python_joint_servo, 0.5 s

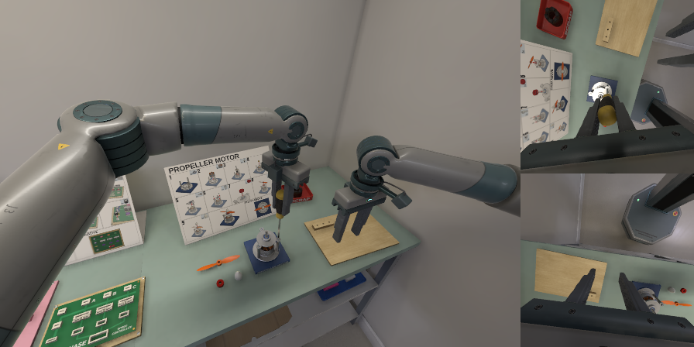R joints 79 66 -75 128 89 -97 52, 468 -343 188, 0 0 -100, -17 99 0, 56. L joints 103 -7 -98 78 -76 84 22, 564 -172 235, 0 1 -100, -87 -49 0, 29. Torso joints 774. Base. Camera 143 -21 667, 80 -17 -57, -20 -98 0
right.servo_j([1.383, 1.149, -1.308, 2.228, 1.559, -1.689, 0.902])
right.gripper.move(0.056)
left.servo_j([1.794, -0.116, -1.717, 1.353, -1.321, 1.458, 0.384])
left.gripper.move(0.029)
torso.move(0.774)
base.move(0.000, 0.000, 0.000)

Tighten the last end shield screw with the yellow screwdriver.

right.servo_j([1.383, 1.149, -1.309, 2.228, 1.558, -1.688, 0.902])
left.servo_j([1.874, -0.125, -1.829, 1.356, -1.205, 1.355, 1.687])
left.gripper.move(0.019)
